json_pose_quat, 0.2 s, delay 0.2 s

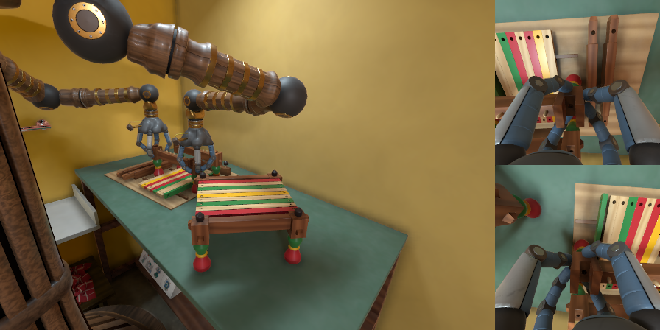R 531 -188 121, -1 -1 -100, 86 51 -1, 33, tips 0 -23 172, 34 -9 176, -9 29 174, -19 -6 170. L 621 95 123, -1 0 -100, -41 91 1, 34, tips 0 24 172, 34 9 176, -7 -30 174, -19 6 170. Base. Camera -311 -667 517, 89 27 -37, 31 -95 3
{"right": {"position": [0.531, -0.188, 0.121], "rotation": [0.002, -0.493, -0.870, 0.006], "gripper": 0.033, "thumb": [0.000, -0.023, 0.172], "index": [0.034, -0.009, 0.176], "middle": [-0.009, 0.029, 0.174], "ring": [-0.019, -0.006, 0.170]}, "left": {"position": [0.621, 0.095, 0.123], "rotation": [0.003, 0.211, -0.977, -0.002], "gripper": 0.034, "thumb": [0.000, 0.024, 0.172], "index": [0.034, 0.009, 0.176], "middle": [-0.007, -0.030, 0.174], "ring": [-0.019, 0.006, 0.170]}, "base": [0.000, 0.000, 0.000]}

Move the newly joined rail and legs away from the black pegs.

{"right": {"position": [0.534, -0.172, 0.123], "rotation": [0.002, -0.491, -0.871, 0.001], "gripper": 0.017, "thumb": [0.000, -0.013, 0.165], "index": [0.000, 0.000, 0.156], "middle": [0.000, 0.000, 0.156], "ring": [-0.003, 0.000, 0.160]}, "left": {"position": [0.615, 0.077, 0.124], "rotation": [0.005, 0.208, -0.978, 0.003], "gripper": 0.019, "thumb": [0.000, 0.013, 0.165], "index": [0.001, 0.000, 0.157], "middle": [0.000, -0.003, 0.157], "ring": [-0.004, 0.000, 0.160]}}
